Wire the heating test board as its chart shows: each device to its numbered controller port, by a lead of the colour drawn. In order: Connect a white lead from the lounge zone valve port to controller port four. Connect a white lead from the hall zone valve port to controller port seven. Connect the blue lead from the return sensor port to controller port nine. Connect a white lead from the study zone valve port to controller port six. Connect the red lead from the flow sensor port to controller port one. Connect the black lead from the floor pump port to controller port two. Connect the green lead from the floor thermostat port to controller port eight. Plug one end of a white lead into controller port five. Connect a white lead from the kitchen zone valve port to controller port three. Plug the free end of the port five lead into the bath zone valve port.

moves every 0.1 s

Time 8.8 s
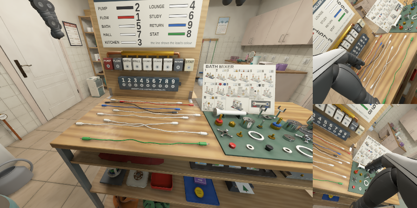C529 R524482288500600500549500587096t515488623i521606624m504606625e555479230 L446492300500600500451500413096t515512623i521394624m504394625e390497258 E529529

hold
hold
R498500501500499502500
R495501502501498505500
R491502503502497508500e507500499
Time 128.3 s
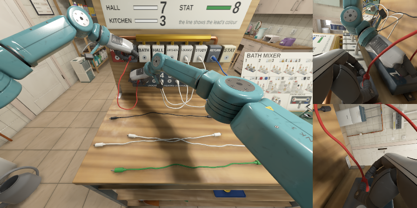C541 R477575383487579560401487496001t521536605i518559608m507546562e548539300 L472542383509575565400509504003t519466606i519442608m506454562e414525294 E500541

hold
hold
L497504508
hold
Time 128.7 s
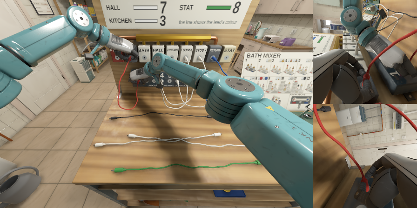C541 R477575383487579560401487496001t521536605i518559608m507546562e548539300 L472542383509575566400509504003t519466606i519442608m506454562e414525294 E500541

hold
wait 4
Rt500510495i502488494 Lt500488494i502511494
Rt501500500i500499500 L498503507t499500500i500501500
R505500507t500499500i500501500 Lt500501500i500499500
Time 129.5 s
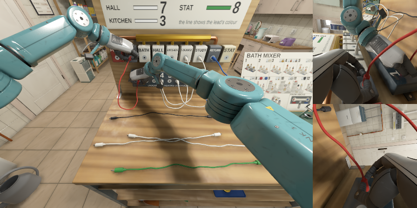C541 R477575383487579560401487496002t521536605i518559609m507546562e548539300 L472542383509575566400509504003t519466606i519442608m506454562e414525294 E500541

R504500505500501500500t500498500i500501500 L498503505t500502500i499498500
R502501501t499497501i500501499 L499501501t500503501i499498500
R501501499t500497500 L500499498t500503500
R500501499500500500500t500499500 L501499498t500501500i500499500
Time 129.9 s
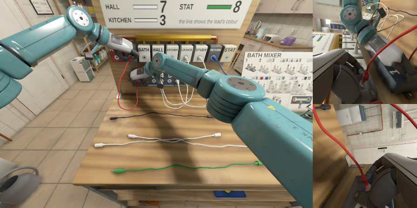C541 R478575383488579560401488496005t521534606i518562609m507546562e549538299 L472542383509575566400509503006t519468607i518439609m506454562e414525293 E500541

R499500498 L501499498500501500500
R498498496 L501497497t500499500m500500501
R499495495 L500495495m500501505
R499491492t499500500i500501500m500500501 L499492491500499500500t499499500m500502507
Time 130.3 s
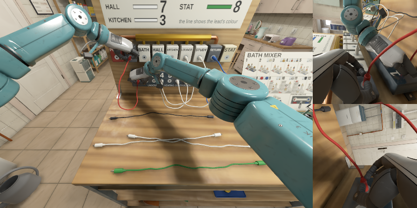C541 R477574381488579560401488496006t521533605i518562608m507546562e551538300 L472541381509575565400509504007t519469606i518438608m506455564e413525293 E500541

R500486487t499497501i500503500m500499504 L497489485500498500500t499502500i499497499m500502507e486490492
R502478478500501500500t497495501i499504500m500499506e527472501 L493489474500496500500t499504500i499495499m500501507e473488483
R504472470500503500500m500500506e532460497 L488490464500493500500e464488475
R505467462499504500500m500500506e530452492 L483491454500490500500i500498500e458487468
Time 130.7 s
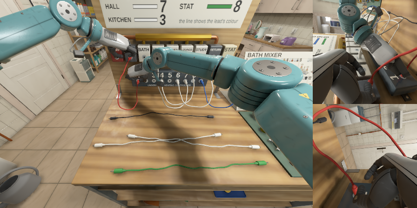C541 R478567375489579561401488498010t519530606i517565608m507544567e561527299 L470537374506575566400509499010t518471606i518435608m506457572e402520286 E500541

R506466458499504500500t499499500m500499505e527450486 L480492449500489500500m500500502e460489463
R509468458499505500500m500499504e522448481 L480495449499488500500e464492463
R512474459499507500500m500499503 L483499453499487500500e471494466
R520488464500511500500t499500500e516454474 L487508461499486500500e479496473
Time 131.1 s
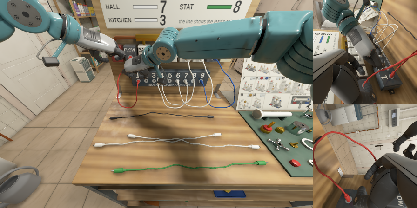C541 R481553358493579561401488504012t518528606i517566608m507544573e570505292 L461534354495574567402509483012t518472606i518434608m506457574e387517271 E500541

R529502468500515499500e517465476 L491515469500484500500
R536514471500518498500e521482484 L495523476499483501500
R539519474500520498500e523495491 L497527480499482501500
R540519475501521499500e520499494 L497528481500482501500
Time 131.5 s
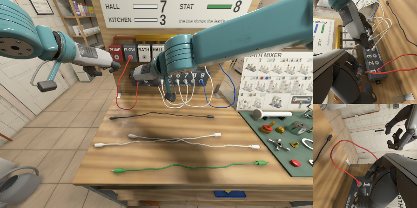C541 R497556344510578562405489529011t517528606i517566608m507543574e579496285 L457542340477574563410508458012t518472606i518434608m506457574e383516265 E500541

R540520474501521499500e517500495 L496527480500482501500
R540520474501520498500e513500496 L496527480500481501500
R541521475500520498500e509501497 L497528481500481501500
R542521477500521497500e505500498 L497528482499482501500
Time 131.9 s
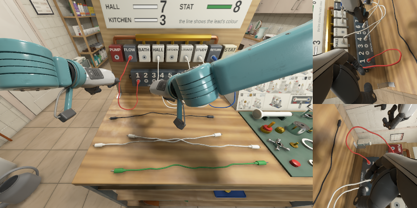C541 R514564333528576558417490554011t517528606i517566608m507543574e586496283 L454554331460573555424507435012t518472606i518434608m506457574e385517268 E500541

R542522478500521497500e502501500 L497528483499482501500
R543521483500521497500e503502501 L496528488500481502500
R546522490499521497500e505505502 L497528493500481502500
R548522496499521497500 L497529497499482501500
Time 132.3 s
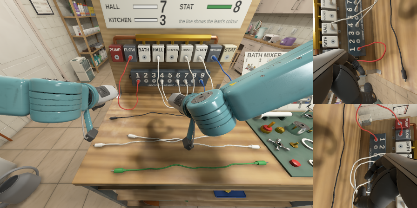C541 R533572325546575547435492576011t517528606i517566608m507543574e588497283 L452565326446573542443506418012t518472606i518434608m506457574e393517277 E500541

R548522500499521497500 L496529500499482501500
R548521502500521497500e518524507 L496529502500482502500
R548521502499521497500e524533507 L496530502500482502500
R549522502499521497500e526532504 L496529502500482501500
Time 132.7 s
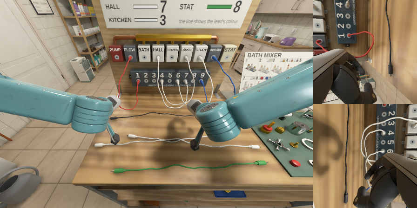C541 R553581325560574531460494592011t517528606i517566608m507543574e596507285 L450578325436572526467505406012t518472606i518434608m506457574e403522287 E500541

R548521503499520497500 L496529503499482501500e525512517
R541519509500518498500 L497526508499483501500e524503514
R531516517500516498500e508519503 L497522514499485501500e523506512
R518513526499514498500e501523509 L498516522499488501500e516508509
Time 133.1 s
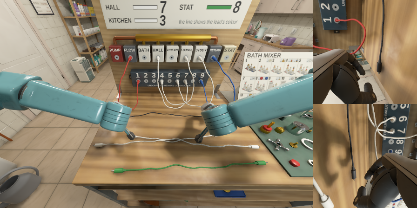C541 R571589328568572513486496599011t517528606i517566608m507543574e602516285 L448589328430571509491504401012t518472606i518434608m506457574e412526293 E500541

R508511532499511499500 L499512527499491500500
R502506528500507499500 L500506524500494500500
R500504519500504499500 L500504516500496500500
R499501510500502500500 L500502509
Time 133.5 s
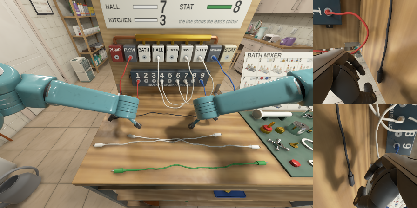C541 R573592339571571503498497600011t517528606i517566608m507543574e599521289 L448592337429571501501502400012t518472606i518434608m506457574e417529295 E500541

L500501503
hold
hold
hold
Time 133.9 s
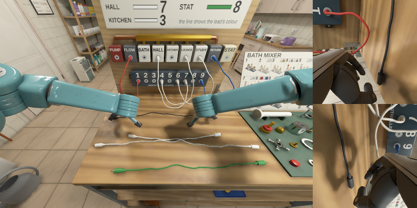C541 R573592339570571503499497600011t517528606i517566608m507543574e598521290 L448592338429571501501502400012t518472606i518434608m506457574e417529296 E500541

hold
R501506501500503500500 L500505500501497500500
R501512502501505500500 L500511499501494500500
R501518503501506500500 L500518499500492501500
